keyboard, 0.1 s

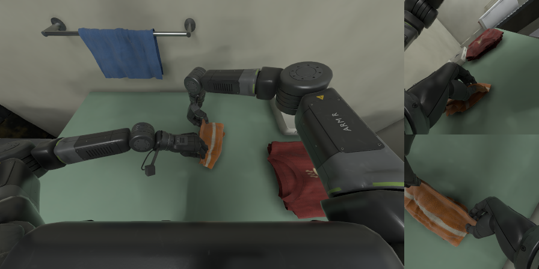R 11 510 401, 59 81 -1, -81 59 3, 12, tips 15 35 124, 21 62 125, 4 61 125, -12 60 122, -28 62 109. L -9 487 219, 37 93 4, -92 38 -9, 0, tips 15 -45 122, 22 -56 125, 4 -56 125, -13 -51 122, -27 -53 110. Base. Head 0 54. Camera 574, 0 84 55, 100 0 0

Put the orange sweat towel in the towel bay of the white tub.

R> a1 w1 x4 index 0 -1 -1 middle 0 -2 -1 ring 0 -1 0 little 0 -1 0
